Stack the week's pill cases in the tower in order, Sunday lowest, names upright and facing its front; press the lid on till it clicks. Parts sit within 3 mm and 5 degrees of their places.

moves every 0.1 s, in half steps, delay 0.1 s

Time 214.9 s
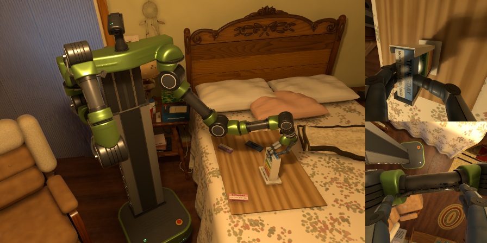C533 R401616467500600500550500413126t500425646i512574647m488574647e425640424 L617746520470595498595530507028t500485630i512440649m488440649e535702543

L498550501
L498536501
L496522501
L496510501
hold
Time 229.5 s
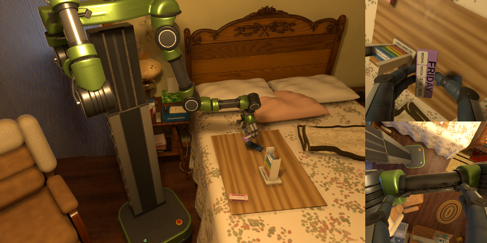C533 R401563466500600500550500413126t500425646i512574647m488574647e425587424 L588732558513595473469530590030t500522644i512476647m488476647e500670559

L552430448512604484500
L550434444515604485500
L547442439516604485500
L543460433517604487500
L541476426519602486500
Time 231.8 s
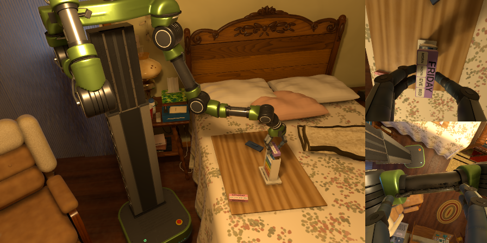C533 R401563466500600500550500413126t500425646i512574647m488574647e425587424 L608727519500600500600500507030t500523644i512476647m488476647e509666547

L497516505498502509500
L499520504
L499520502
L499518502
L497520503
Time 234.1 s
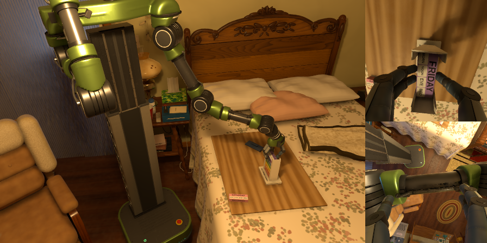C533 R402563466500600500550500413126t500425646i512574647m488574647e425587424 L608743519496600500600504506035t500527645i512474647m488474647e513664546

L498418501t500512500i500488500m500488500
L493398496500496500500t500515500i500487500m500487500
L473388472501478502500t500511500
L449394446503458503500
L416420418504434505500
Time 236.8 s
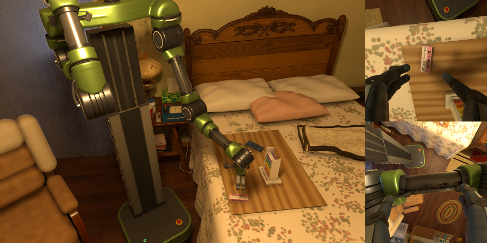C533 R401568466500600500550500413126t500425646i512574647m488574647e425593424 L555750479500600501512499599063t500540645i512460647m488460647e502667526

R499560502e501564502 L498558501e505550495
R499558502e500562500 L499556502e505550495
R497552503e500558500 L499550502e503552497
R497552503e500556500 L499552502e503552497
R497544503e500548500 L499544502e502554499
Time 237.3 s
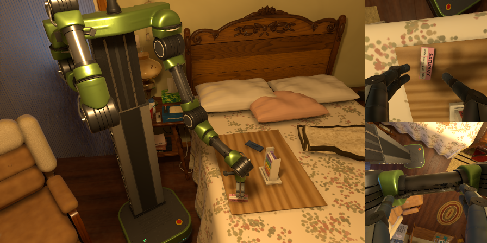C533 R401580466500600500550500413126t500425646i512574647m488574647e425605424 L555762479500600501512499599063t500540645i512460647m488460647e502678526

R499530502e500536500 L498530501e500546500
hold
hold
L499500502
hold
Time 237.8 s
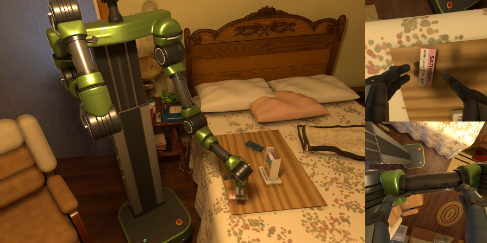C533 R401585466500600500550500413126t500425646i512574647m488574647e426608424 L555767479500600501512499599063t500540645i512460647m488460647e501684526

hold
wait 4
R497500503
hold
L499500502t500496500i500504500m500504500
L499508502t500495500i500505500m500505500
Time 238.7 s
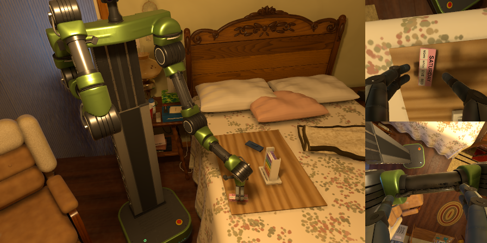C533 R401585466500600500550500413126t500425646i512574647m488574647e426608424 L555767479500600501512499599062t500540645i512461647m488461647e502684526

L501520502499500502500t500495500i500505500m500505500
L500530500t500495500i500505500m500505500
L501534502t500495500i500505500m500505500
L499532502t500495500i500505500m500505500
L499526502t500495500i500505500m500505500
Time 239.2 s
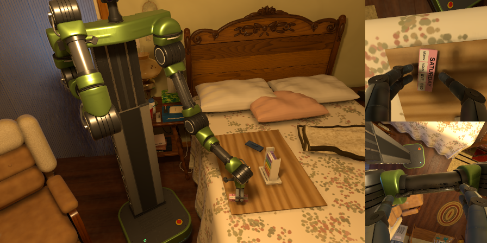C533 R401585466500600500550500413126t500425646i512574647m488574647e425608424 L555773479499600500512500599047t500532645i512468647m488468647e504683524

L499520502t500495500i500505500m500505500
L498512501t500495500i500505500m500505500
L498506501t500495500i500505500m500505500
Lt500495500i500505500m500505500
Lt500495500i500505500m500505500
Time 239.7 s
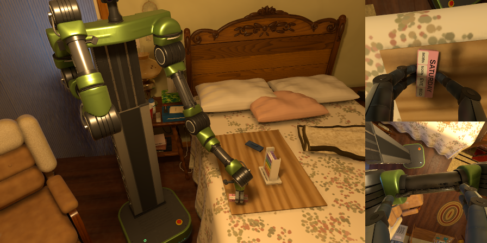C533 R401585466500600500550500413126t500425646i512574647m488574647e425608424 L555776479499600500512500599035t500526645i512474647m488474647e505682522

L499496502t500499500i500501500m500501500
L501478502t500491497i500507498m500507498
L501458504t500481493i500515495m500515495
L512432507498510501500t500474489i500521493m500520493
L525416516497522503500t500476490i500520493m500520493
L543402527495538505500t500476490i500521493m500521493
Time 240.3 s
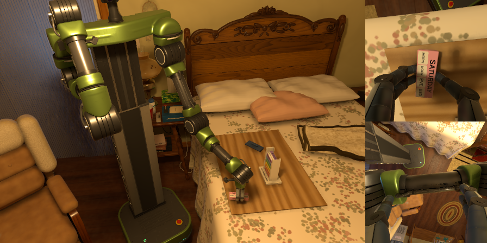C533 R401585466500600500550500413126t500425646i512574647m488574647e426608424 L556769480499600500515501599030t500523644i512476647m488476647e502684527

L557394538495550505500
L568384547495560505500
L574374554495568504500
L575366560494574502500
L576362563496576499500
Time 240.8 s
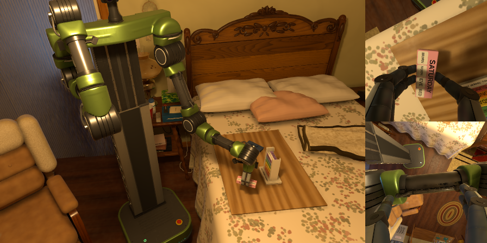C533 R401585466500600500550500413126t500425646i512574647m488574647e425608424 L569746487494600496551506586030t500523644i512476647m488476647e501688535

L580366569497578497500
L586374575498578494500
L599400584500580492500
L611432591501578489500
L614480592503572489500
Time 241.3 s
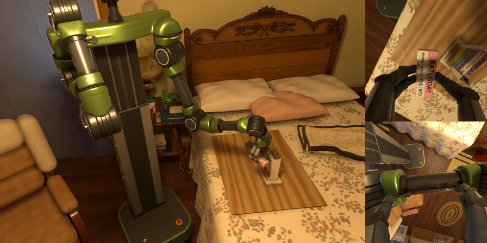C533 R401585466500600500550500413126t500425646i512574647m488574647e425608424 L587722502494600497588506546030t500523644i512476647m488476647e505688541

L606516588504562491500
L587540577502550493500
L568544562500536494500
L540534538501522496500
L518518520
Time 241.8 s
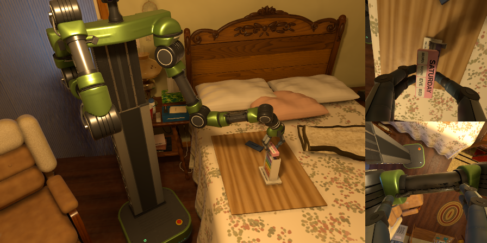C533 R402585467500600500550500413126t500425646i512574647m488574647e425609424 L606726518498600500599502510030t500523644i512476647m488476647e511687547

hold
hold
L496498501499500498500
L496498501
hold
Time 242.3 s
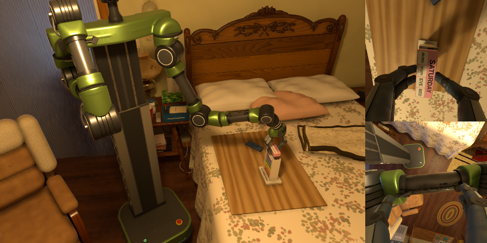C533 R401585466500600500550500413126t500425646i512574647m488574647e425609424 L608727519500600500600500507030t500523644i512476647m488476647e510687547

hold
hold
L500510500501500504500
L502522499502502506500
L502526499
L500526500
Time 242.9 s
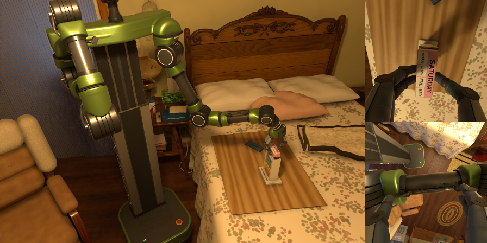C533 R401585466500600500550500413126t500425646i512574647m488574647e425609424 L608730519498600501600502507030t500523644i512476647m488476647e511686547

L499524502
L497526503
L496528501t500477491i500521492m500521492
L496530501
L498526501
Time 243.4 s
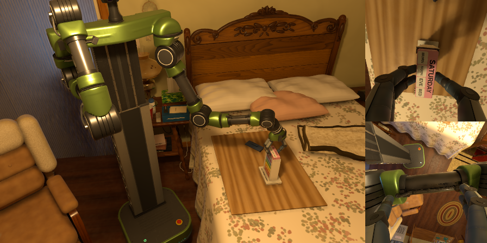C533 R401585467500600500550500413126t500425646i512574647m488574647e425608424 L608735519497600501600503506030t500523644i512476646m488476646e511687547

L498518501
L498510501
hold
hold
hold
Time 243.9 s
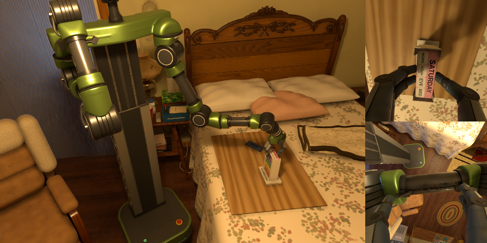C533 R401585467500600500550500413126t500425646i512574647m488574647e425609424 L609739519497600501600503506030t500523644i512476646m488476646e511687547

Lt500483494i500516495m500516495
L498494501t500494499i500506499m500506499
L498492501t500501500i500499500m500499500
L498488501t500502500i500498500m500498500
L498472501t500503500i500497500m500497500
L499454502t500503500i500496500m500496500
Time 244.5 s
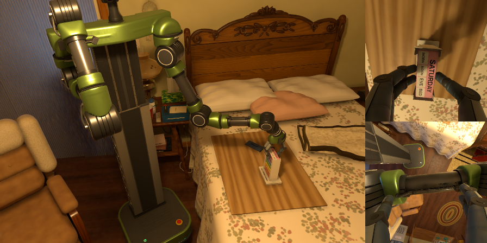C533 R401585466500600500550500413126t500425646i512574647m488574647e425609424 L608737519497600501600503506035t500526645i512474647m488474647e511687547

L499430513500496500500t500507500i500494500m500494500
L501416527501492502500
L506416557501486502500
L509428589501478502500
L505460619501470502500
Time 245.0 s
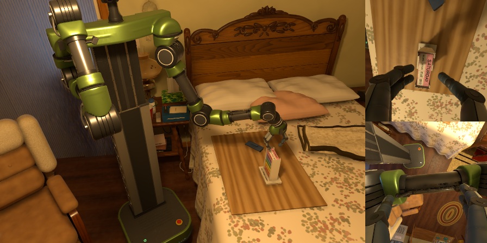C533 R401585466500600500550500413126t500425646i512574647m488574647e426609424 L610723526497600501599503513048t500533645i512468647m488468647e513686548

L500494639502464501500t500501501
L491538644502460501500
L486572639502460501500
L481600630502460499500
L478614621502462499500
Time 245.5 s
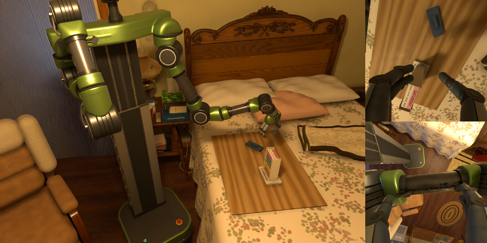C533 R401585467500600500550500413126t500425646i512574647m488574647e425609424 L609730554495600500592504539049t500534646i512468647m488468647e510688556

L475620617503462497500
L472620614503462495500
L469616611502464493500
L469608603500468494500
L473592587500474494500
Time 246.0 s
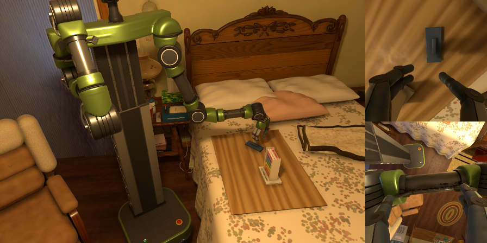C533 R401585467500600500550500413126t500425646i512574647m488574647e425609424 L604755577498600500579502561049t500534646i512468647m488468647e505690562

L476574569501478496500
L482546545
hold
hold
L497500503
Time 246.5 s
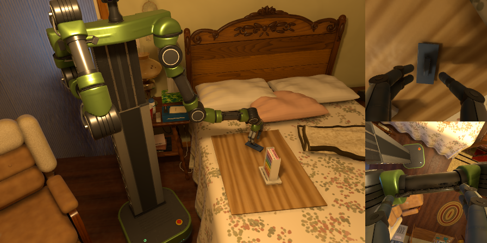C533 R402585467500600500550500413126t500425646i512574647m488574647e425609424 L601764586499600500573500569049t500534646i512468647m488468647e505690564

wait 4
R496500501
hold
hold
L498508501t500491500i500509500m500509500
L498518501498500499500t500497499i500502499m500502499
L498528501t500488497i500509498m500509498
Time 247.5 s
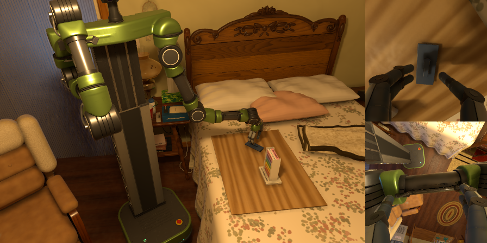C533 R401585467500600500550500413126t500425646i512574647m488574647e426609424 L601765586499600500573500569042t500530646i512471647m488471647e505690564

L498530501t500494500i500505500m500505500
L498528501t500496501i500504501m500504501
L498522501t500498501i500503501m500503501
L498516501t500494498i500504499m500504499
L498510501t500485495i500511497m500511497
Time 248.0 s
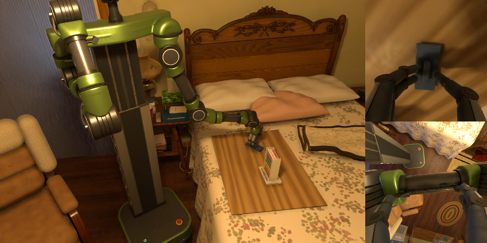C533 R402585467500600500550500413126t500425646i512574647m488574647e426609424 L601771586500600499573501569029t500523645i512477647m488477647e507689564

Lt500498499i500502499m500502499
Lt500504502i500499501m500499501
Lt500508503
hold
hold
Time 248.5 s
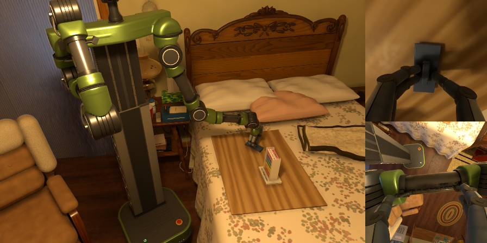C533 R402585467500600500550500413126t500425646i512574647m488574647e426609424 L601772586500600499573501569024t500521645i512480646m488480646e507689564

L496500501t500495500i500505500m500505500
L496502501t500495500
Lt500495500
Lt500495500i500505500m500505500
Lt500495500i500505500m500505500
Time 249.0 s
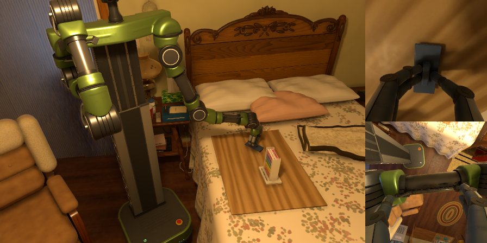C533 R402585467500600500550500413126t500425646i512574647m488574647e426609424 L601773586500600499573501569014t500516645i512485647m488485646e507689564

L498494501t500495500i500505500m500505500
L498476501t500496499i500503499m500503499
L499454498t500487494i500510496m500510496
L509428487501504498500t500478488i500517492m500517492
L521408471501508498500t500476487i500519491m500519491
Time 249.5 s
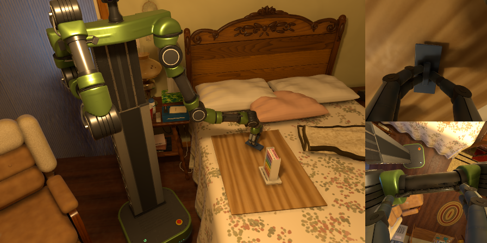C533 R402585467500600500550500413126t500425646i512574647m488574647e426609424 L602767586500600500573500568008t500513645i512487647m488487647e505690564

L534394451501514498500i500520491m500520491
L541384434501520498500
L550374421501526496500
L554366412499528496500
L554360405498530494500
